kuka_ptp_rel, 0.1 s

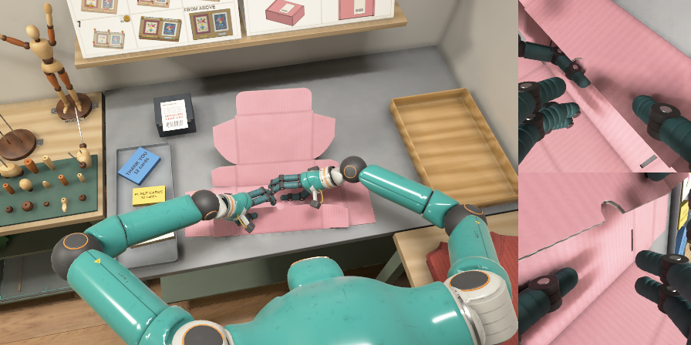R joints 47 40 -51 87 96 -42 -53, 492 -15 819, 16 80 -58, 10 57 82, 44, tips 0 -29 144, 12 32 147, -12 32 147. L joints 72 59 -84 111 75 -28 -1, 438 51 851, 22 -63 -75, -26 70 -66, 51, tips 0 30 144, 12 -38 147, -12 -37 147. Torso joints 483. Base. Camera -94 170 1944, 51 -11 -85, -20 -98 1

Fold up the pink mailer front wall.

R: PTP_REL {A1 -0.01, A2 0.06, A3 -0.02, A4 0.14, A5 -0.08, A6 0.05, A7 0.11}
R: GRIP(75.0)
L: PTP_REL {A1 -0.56, A2 0.33, A3 0.60, A4 1.57, A5 -2.83, A6 -0.03, A7 2.50}
L: GRIP(65.5)
L: SET_thumb({thumb_x 0.0, thumb_y 1.9, thumb_z 0.2})
